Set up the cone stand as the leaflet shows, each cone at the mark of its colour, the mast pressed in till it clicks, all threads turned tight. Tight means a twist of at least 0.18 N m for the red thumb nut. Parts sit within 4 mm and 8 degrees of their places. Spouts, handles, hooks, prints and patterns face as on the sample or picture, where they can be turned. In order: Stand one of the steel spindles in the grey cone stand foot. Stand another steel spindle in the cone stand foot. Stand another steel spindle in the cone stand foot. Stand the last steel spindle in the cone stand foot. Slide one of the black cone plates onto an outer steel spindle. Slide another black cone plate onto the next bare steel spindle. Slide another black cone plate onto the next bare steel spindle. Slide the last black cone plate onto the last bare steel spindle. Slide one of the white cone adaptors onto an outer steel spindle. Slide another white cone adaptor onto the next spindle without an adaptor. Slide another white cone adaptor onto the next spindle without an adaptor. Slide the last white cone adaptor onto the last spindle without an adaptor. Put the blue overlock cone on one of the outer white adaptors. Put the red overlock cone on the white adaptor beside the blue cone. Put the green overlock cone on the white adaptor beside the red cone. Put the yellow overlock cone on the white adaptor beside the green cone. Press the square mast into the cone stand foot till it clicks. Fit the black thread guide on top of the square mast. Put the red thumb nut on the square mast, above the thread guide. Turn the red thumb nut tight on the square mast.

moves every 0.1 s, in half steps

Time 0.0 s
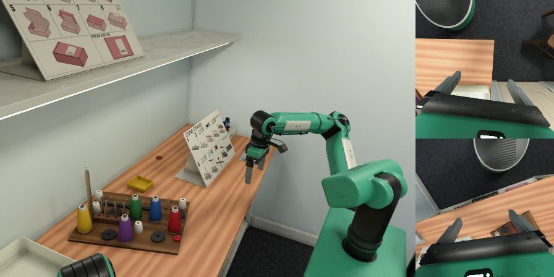C526 R557649490500600500448500415110e640609531 L461661332500600500448500415110e521613261

R503498499 L503498499
R503494499 L503494499
R503486499e497486501 L503484499e499484502
R503472499e497472501 L503470499e499470502
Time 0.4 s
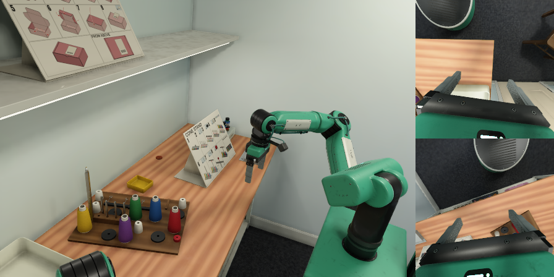C526 R557647490501600500448500415110e640608531 L461659332500600500448500415110e521612261

R503458499e497460501 L503458499e498458503
R502448501e498456499 L503448499e500452504
R502448501e498456499 L502448501e500452504
R503454499e497458501 L502452501e498456503
